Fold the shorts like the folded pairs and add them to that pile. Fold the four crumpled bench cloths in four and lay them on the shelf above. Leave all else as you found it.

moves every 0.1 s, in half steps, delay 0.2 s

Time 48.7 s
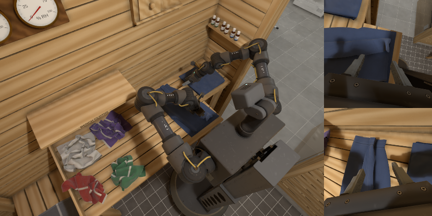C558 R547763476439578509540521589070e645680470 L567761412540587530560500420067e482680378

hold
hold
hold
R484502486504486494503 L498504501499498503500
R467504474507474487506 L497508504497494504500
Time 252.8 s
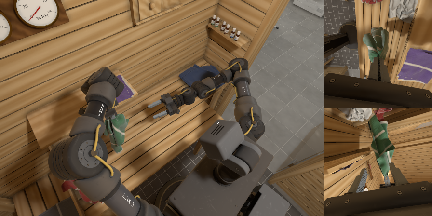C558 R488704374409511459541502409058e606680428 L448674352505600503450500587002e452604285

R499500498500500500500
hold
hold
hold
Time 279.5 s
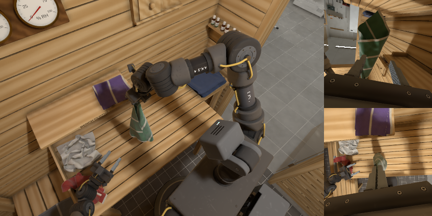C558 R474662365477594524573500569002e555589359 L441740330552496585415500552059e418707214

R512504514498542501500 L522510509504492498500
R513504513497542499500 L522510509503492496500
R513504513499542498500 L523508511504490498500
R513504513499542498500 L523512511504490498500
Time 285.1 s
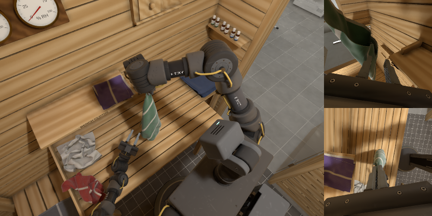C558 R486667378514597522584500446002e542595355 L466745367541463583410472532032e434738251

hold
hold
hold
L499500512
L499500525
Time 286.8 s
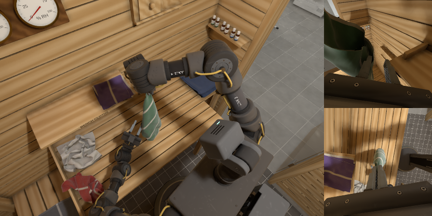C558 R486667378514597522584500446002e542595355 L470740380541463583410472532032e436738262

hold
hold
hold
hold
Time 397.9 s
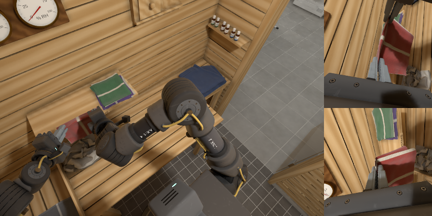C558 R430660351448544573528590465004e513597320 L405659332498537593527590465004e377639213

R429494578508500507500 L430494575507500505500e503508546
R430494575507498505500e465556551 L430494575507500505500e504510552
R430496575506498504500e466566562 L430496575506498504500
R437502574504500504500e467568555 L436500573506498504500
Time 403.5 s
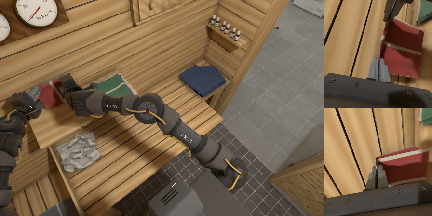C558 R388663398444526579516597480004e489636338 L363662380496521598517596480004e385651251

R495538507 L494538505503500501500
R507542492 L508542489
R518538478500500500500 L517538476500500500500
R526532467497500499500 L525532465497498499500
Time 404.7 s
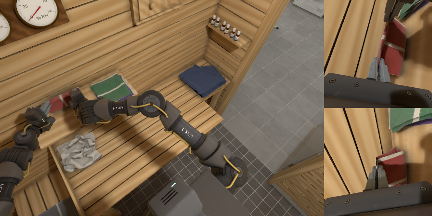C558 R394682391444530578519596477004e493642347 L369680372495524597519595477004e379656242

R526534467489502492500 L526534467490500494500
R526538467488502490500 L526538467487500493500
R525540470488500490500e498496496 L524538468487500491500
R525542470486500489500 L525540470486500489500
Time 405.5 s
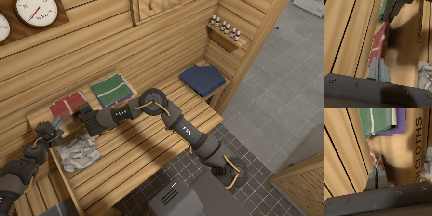C558 R405696377449547572529588463004e494642348 L379695358499539592529588463004e376656233

R506514495493502495500 L506512495
hold
hold
hold
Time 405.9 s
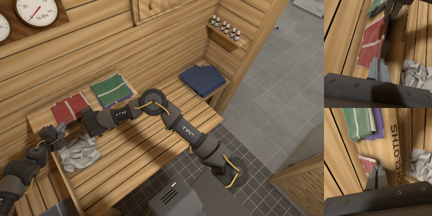C558 R407703374453557567535582455004e493644349 L382701355502547588535582455004e376656232

hold
R500498500500500500505 L498498501500500500505
R499494503500500500512 L497494504500500500512
R497492504 L497492504
R500498500499498498510 L499492503500500500516
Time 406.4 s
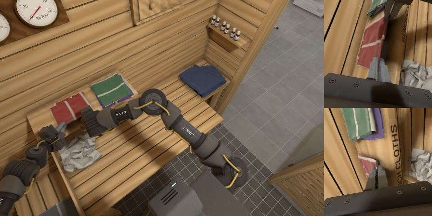C558 R407702374453557567535582455009e493644349 L382701355502547588535582455004e376656232

R498498501 L499494503
R500502500 L501498502
hold
R503500496 L502498499
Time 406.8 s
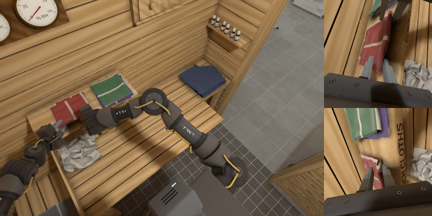C558 R406701375452557567535582455023e494643349 L381699356502547588535582455024e376655233

R512498485 L513494487
R524492468e504472489 L523490470
R530486458e504458482 L531484460
R532480457e505448475 L532482457
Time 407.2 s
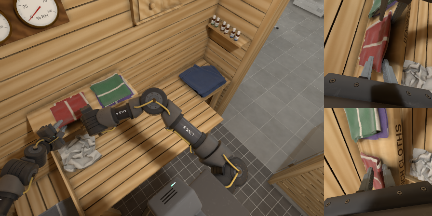C558 R407700374453557567535582455024e494643349 L383699355502547588535582455024e376655232

R531480460e505452475 L531480460
R529480463e504450469 L529480465
R528478466e508448467 L528478466
R525476470e508450467 L525478470
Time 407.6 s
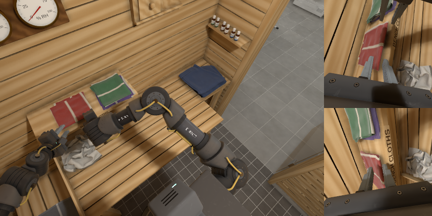C558 R414697365452557567535582455024e495634345 L389695346502547588535582455024e375652225

R518484478e506466477 L518484478
R509494491e502486490
Re499500498
hold
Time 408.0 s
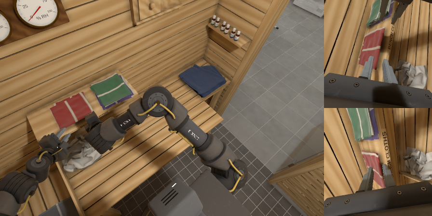C558 R418693360453557567535582455024e497625339 L393692341502547588535582455024e375649220

hold
hold
R503496496 L503496496
R503496496
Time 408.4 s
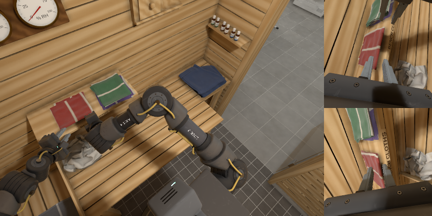C558 R418694361453557567536582455024e497624339 L392692341502547588535582455024e375649220

L502498499
hold
R500500500
hold
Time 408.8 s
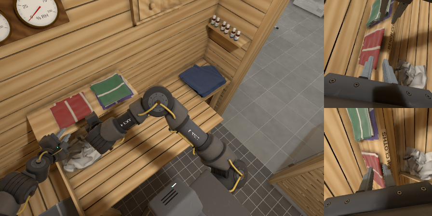C558 R418693360453557567536582455024e497624339 L393692341502547588535582455024e375649220

hold
R516512483504488491500e506482490 L510508484496496493500
R532524470507476483503e513472491 L517520467494492487503
R543530461510470479500e517474498 L521526458492490484500
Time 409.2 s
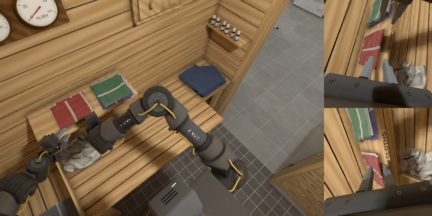C558 R418693360453557567536582455024e497624339 L393692341502547588536582455024e375649220

R543532461510468479505e515488508 L522528455492490484505
R538534463509468478500 L521528461494490483500
R533538468511468477500 L517532462494490483500
R528538470511468477500 L516532465492490484500
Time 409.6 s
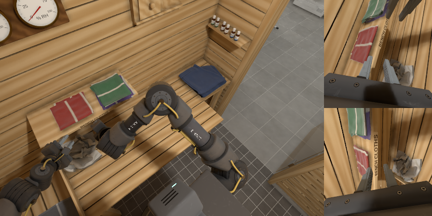C558 R426699352448560560555578470029e499620339 L397697333502552586547575454029e374650216

R524540472509468478504 L514532466492490484504
R518538478509470478500 L512530470492490484500
R514540484509470478500 L511532472494490483500
R508542489510468479500 L508532476495490485500
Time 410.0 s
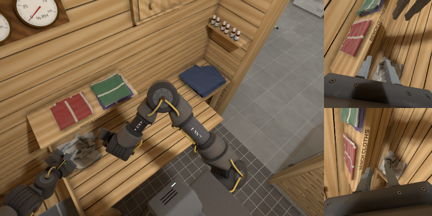C558 R431707346445565553571569489033e501620341 L400703326502556583559567454033e373652212

R503542496512466483500 L504534478493490486500e499506494
R499544498513466487500e504524525 L503534483493490486500e498504496
R496546497513466487503 L503534483494490487503
R496548496512464487500 L502538481494490487500
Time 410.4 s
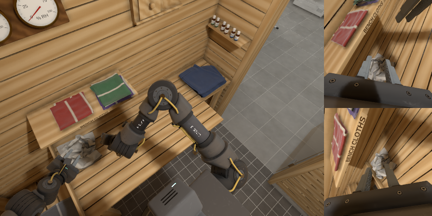C558 R432715344443568545580559511033e502624346 L401710321502559581568558456033e373654210

R494548496513464489504 L502538481494490487500
R492552497514464488500 L500538482493488486500
R492554497514464488500 L501538484493488486500
R489554496512464487500e505538527 L501538484494490487500
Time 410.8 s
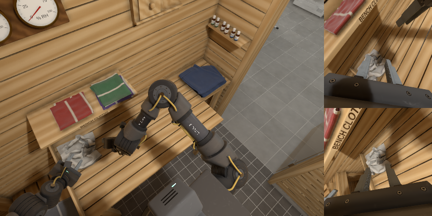C558 R431725344439570537579551535037e502631352 L401717317502562578576550459036e372657209

R490552498512466487500e505540527 L501540484494490487503
R489552496514464488500e507550532 L498540483494488487500
R491554496514464488503e513562538 L497540486494488487504
R489554496514464488500e508558530 L498540487494490487500
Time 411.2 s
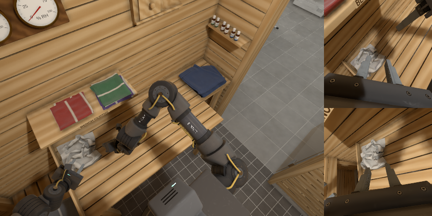C558 R429735343437572528571540558037e503639357 L401725314502566575583541463036e372660208

R487552497512464487504e509556527 L499538489494490487500
R487550496512464487500e511558526 L497538490494490487500
R488550495513464489500e509560522 L497538490493488486500
R482558496513464491500e499560512 L496546493493488486503
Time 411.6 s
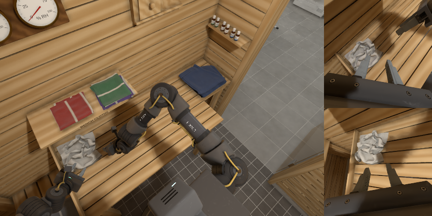C558 R427746343437575519558528577041e504650363 L401732312502569573589532468040e371664208

R475566499514464493500e496562506 L495552494493486486500
R464574500513462496500e490576503 L493558495493484486500
R455576500514462497503e491584500 L490562494492482484500
R446574500513462500500e486580489 L491562496492484484500
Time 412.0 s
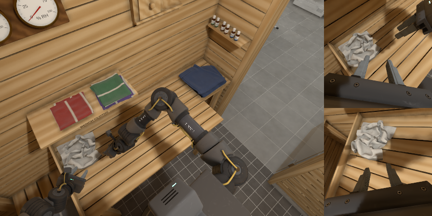C558 R422758342438578511538517591041e505662366 L400742310503572569594521475043e371668209

R438572502513464500504e480584479 L492560497493484486500
R434568502513464498500e469578464 L493556499491484487503
R430564504513466498500e462568452 L489554501491484487500
R428558505511466499500e460568442 L488552504493484486500
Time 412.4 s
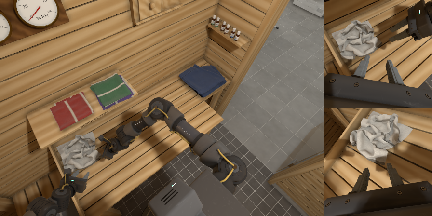C558 R411773343437578502514508599045e502679364 L398754310503575566598510485043e371674212

R432554503511468499500e461574435 L489548505494486487500
R454534503507480501500 L494530505496490493500
R480514501
hold
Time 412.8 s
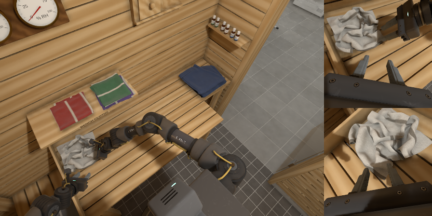C558 R398784343439579494491501600045e494693353 L396764310503579562600500495046e372679216

R502498499500500500500
hold
hold
hold
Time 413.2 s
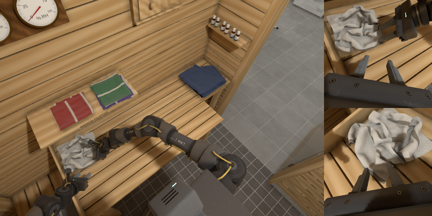C558 R397785344439579494490500600045e492696350 L396764311503579562600500496046e372680217

L500500500
R500500500 L498502501
hold
hold
hold
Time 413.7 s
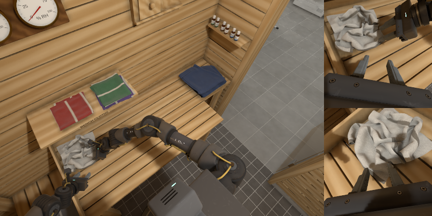C558 R397785344439579494490500600045e492696350 L396765311503579562600500496046e372680217

R498508501
R499516503
R501522502
R499520503
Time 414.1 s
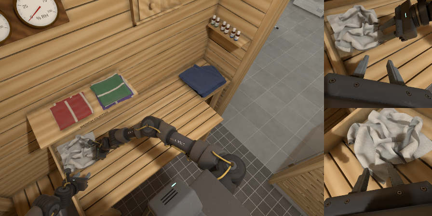C558 R396786344439579494490500600045e492696349 L395765311503579562600500496046e372680217

R499520503
R499522503
R501522502
R500518500
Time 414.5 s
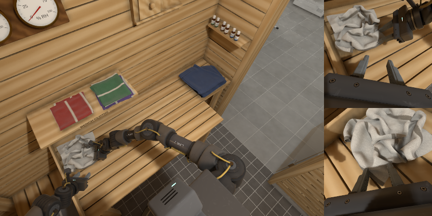C558 R396790344439579494490500600045e492700347 L395765311503579562600500496046e372680217

R500512500
hold
hold
hold
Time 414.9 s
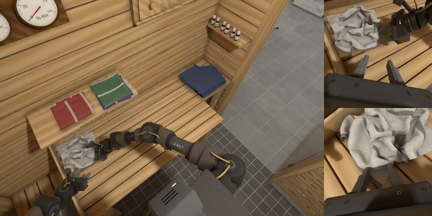C558 R396793345438579494490500600045e491703345 L395765311503579562600500496046e372680217

R501504502500500500493
hold
R500504500
hold
hold
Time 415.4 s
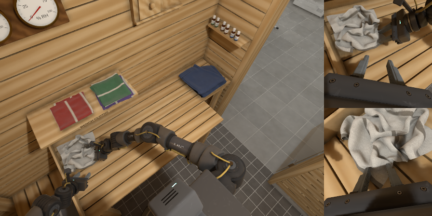C558 R396793345438578494490500600038e491703345 L395765311503579562600500496046e372680217

hold
R500504500501500497493
hold
hold
R501504502500500500500
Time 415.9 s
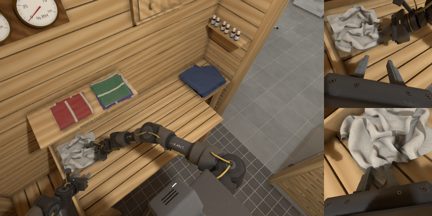C558 R396793344439579494490500600031e491703345 L396765311503579562600500496046e372680217

R499504503500500500493
hold
R500504500
hold
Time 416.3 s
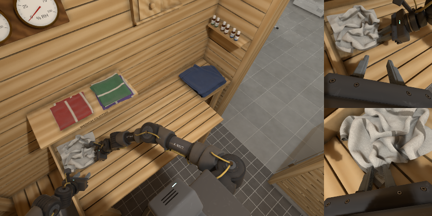C558 R396793345438579494490500600025e491703345 L396765311503579562600500496046e372680217

R500504500500500500494
hold
hold
hold
R500504500502500499493
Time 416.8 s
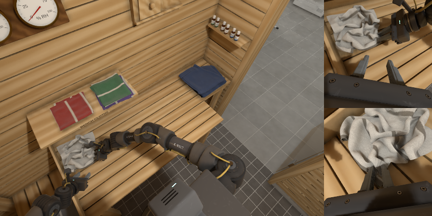C558 R396793345438578494490500600019e491703345 L395765311503579562600500496046e372680217

hold
R500504500
hold
R500504500499500498496
hold
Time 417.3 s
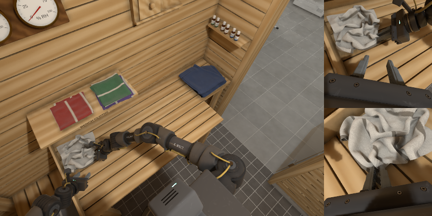C558 R396793344438578494490500600012e491703344 L395765311503579562600500496046e372680217

R498504501
hold
R500504500500500500495
hold
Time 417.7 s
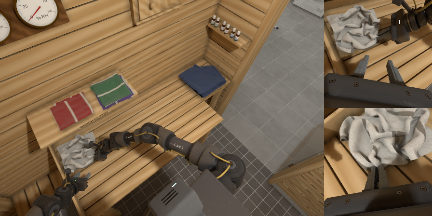C558 R396793345439579494490500600006e491703344 L395765311503579562600500496046e372680217

hold
R500504500
hold
hold
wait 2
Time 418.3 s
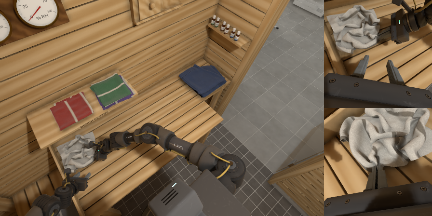C558 R395793345438579494490500599002e491703344 L395765311503579562600500496046e372680217

R509490504
R520478508500498500500
R526468512500496500500
R530468510
R537468511500496500500
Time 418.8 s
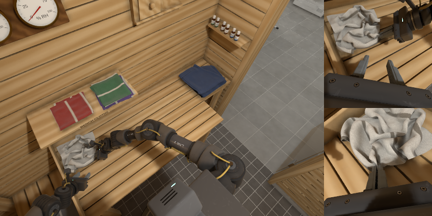C558 R398791345439579494489500599002e492701347 L395765311503579562600500496046e372680217

R545468513
R553468512498496501500
R559468511499496503500
R563472509
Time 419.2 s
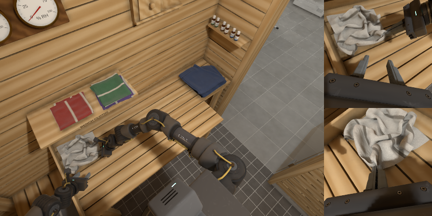C558 R405784348439579492487500599002e498694357 L395765311503579562600500496046e372680217

R564474508499498503500
R566478507
R568482506498498501500
R570488505498496501500
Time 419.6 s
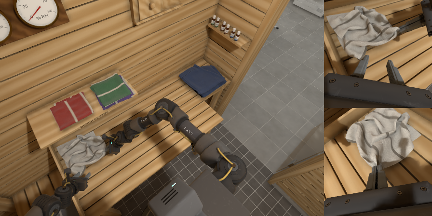C558 R418779349437577491486500599002e509688368 L395765311503579562600500496046e372680217

R571492507499496503500
R570498505499500503500
R568498506e566512529
R570500505500504500500e575516529
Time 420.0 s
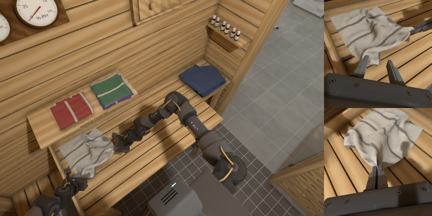C558 R432776351436576490484500599002e521684376 L395765311503579562600500496046e372680217

R571502507
R570500505499502503500
R570502505499502503500
R570502505499504503500
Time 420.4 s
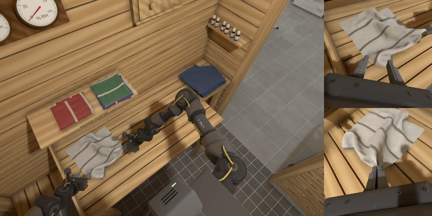C558 R445776352436576491486500599002e534686381 L395765311503579562600500496046e372680217

R569502503
R571504503501504502500e579518510
R571504503e581522506
R571504503499504503500
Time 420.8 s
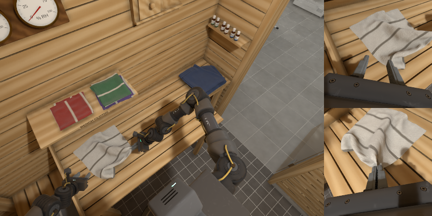C558 R459776352434575492488500599002e548687385 L395765311503579562600500496046e372680217

R566504503
R543504501
R516502501
hold
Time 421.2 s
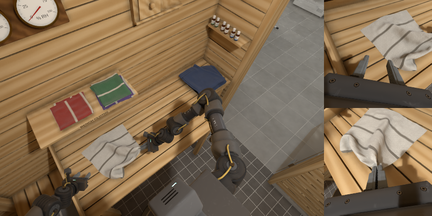C558 R473777353433574494491500600002e564691385 L396765311503579562600500496046e372680217

hold
hold
hold
hold
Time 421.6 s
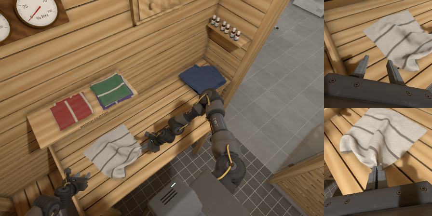C558 R473778353433574494490500600002e566691385 L395765311503579562600500496046e372680217

L529504495499488498500
L557512489497474499500
L574518487497466499500
L575520489498464501500e512518568
